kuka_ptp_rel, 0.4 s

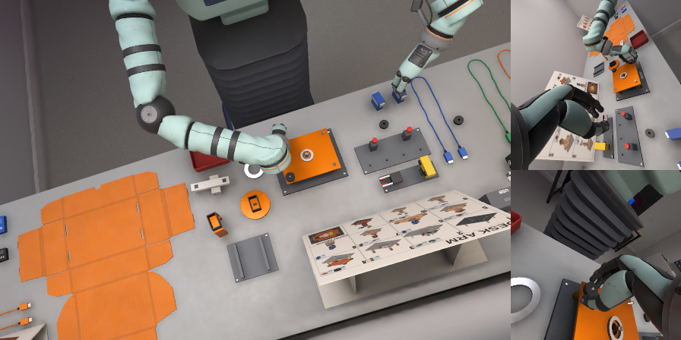R joints 65 24 -68 73 135 -105 -66, 395 -18 65, 0 0 -100, -91 42 0, 23, tips 13 19 104, 18 57 105, 3 54 105. L joints 34 89 -28 117 122 -63 -7, 421 294 246, 1 0 -100, -55 84 -1, 17, tips 12 -25 104, 20 -54 106, 5 -54 106. Torso joints 281. Base. Camera 854 -46 1124, -36 -5 -93, 26 95 -15

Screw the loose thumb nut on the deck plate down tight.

R: PTP_REL {A1 -0.02, A2 -0.02, A3 0.05, A4 -0.11, A5 0.07, A6 -0.09, A7 -0.14}
R: GRIP(2.3)
R: SET_thumb({thumb_x 2.3, thumb_y 23.6, thumb_z -6.4})
R: SET_index({index_x 0.0, index_y -13.9, index_z -3.6})
R: SET_middle({middle_x -0.1, middle_y -3.5, middle_z -2.4})
L: PTP_REL {A1 0.02, A2 0.02, A3 0.00, A4 0.06, A5 -0.04, A6 0.01, A7 0.07}
L: GRIP(16.9)
